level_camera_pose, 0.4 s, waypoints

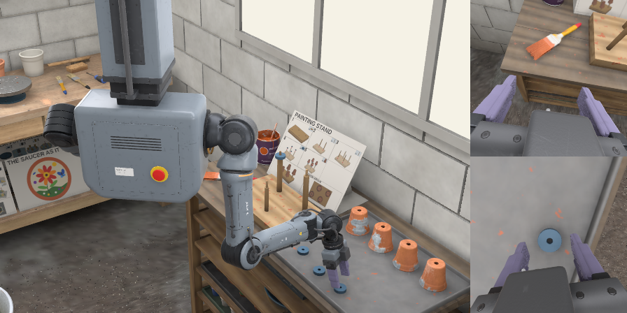R 331 1395 1705, 21 97 -14, -55 0 -84, 64. L -280 1280 2318, 64 65 41, 54 1 -84, 94. Base. Camera 2300, 0 48 88, 100 1 0
R583849676521597486445500416064 L430820830564565541554501416094 B500500500

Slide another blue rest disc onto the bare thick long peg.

R584856675522597486446501416064 L430820829564564542555501416094 B501500500
